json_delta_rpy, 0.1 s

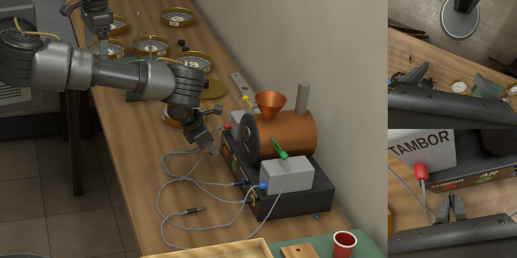R 633 -155 49, 54 -9 -84, -16 -99 0, 12. L 315 -33 379, 0 0 -100, 0 100 0, 110. Camera -157 -1553 1159, 38 75 -54, 90 -43 5

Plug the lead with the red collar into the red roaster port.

{"right": {"position": {"x": 5.1, "y": -0.8, "z": -0.5}, "grip": 0.00}}
